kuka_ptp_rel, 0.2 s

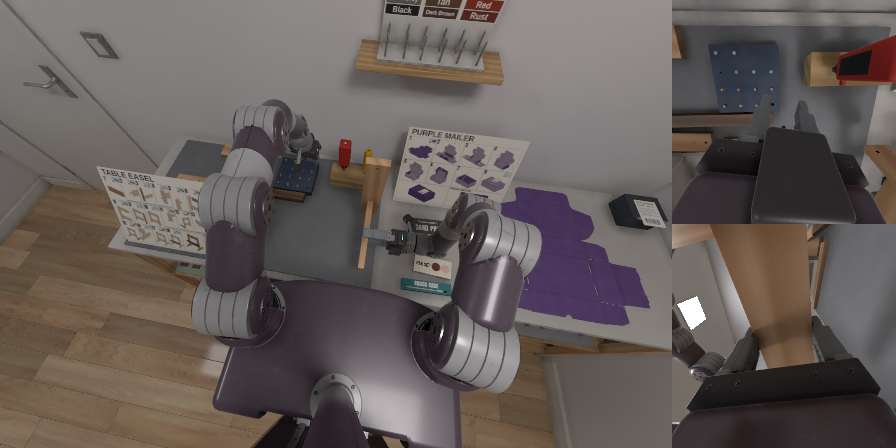R joints 11 71 48 58 -101 -90 -99, 375 -26 167, 0 100 0, 20 0 -98, 70. L joints 4 55 23 59 12 23 -25, 643 212 197, 35 -6 -94, -20 -98 -2, 36. Torso joints 870. Base. Head 10 62. Camera 8 11 927, 46 8 -88, 17 -99 0

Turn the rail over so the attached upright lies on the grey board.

R: PTP_REL {A1 0.90, A2 -1.45, A3 0.33, A4 4.30, A5 -1.05, A6 0.47, A7 10.23}
R: GRIP(59.5)
L: PTP_REL {A1 2.75, A2 6.43, A3 -0.66, A4 -4.94, A5 2.71, A6 2.00, A7 -8.62}
L: GRIP(31.9)
